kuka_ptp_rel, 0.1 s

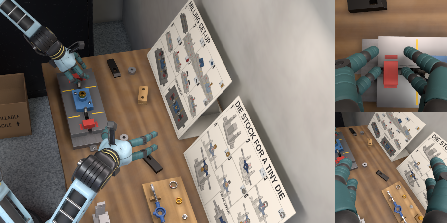R joints 24 35 16 125 -99 92 -122, 477 -223 1196, 57 68 -45, 82 -52 25, 112, tips 19 -66 131, 19 66 131, -19 66 131, -19 -66 131. L joints 81 85 -108 134 -140 55 -23, 433 297 922, 53 0 -85, 1 -100 1, 36, tips 19 26 131, 19 -26 131, -19 -24 131, -19 24 131. Torso joints 743. Base. Camera 224 -1083 2387, 24 60 -76, 96 -28 8

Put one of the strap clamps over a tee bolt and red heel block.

R: PTP_REL {A1 4.69, A2 0.56, A3 -6.33, A4 -2.84, A5 -0.97, A6 1.07, A7 8.11}
L: PTP_REL {A1 -0.02, A2 0.02, A3 -0.02, A4 0.04, A5 -0.08, A6 0.00, A7 0.05}
L: GRIP(35.6)
